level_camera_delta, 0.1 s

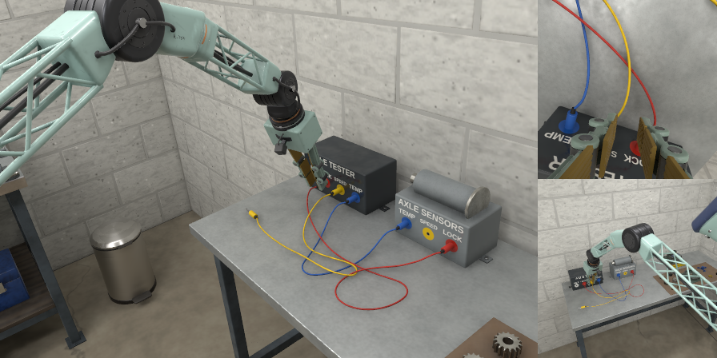R 59 678 1227, 25 93 28, -75 0 66, 30. Base. Camera 786, -5 47 88, 99 11 0

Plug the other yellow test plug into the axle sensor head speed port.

R466504499499473501500
